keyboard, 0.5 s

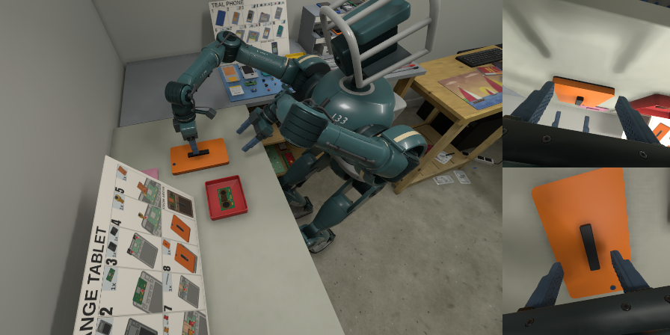R -212 596 574, 1 100 1, 25 0 -97, 67. L -38 616 611, -71 68 -19, 25 -1 -97, 86. Base. Camera 1516, -1 79 61, 100 1 0

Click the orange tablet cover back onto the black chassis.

R> d8 r45 w57 z3
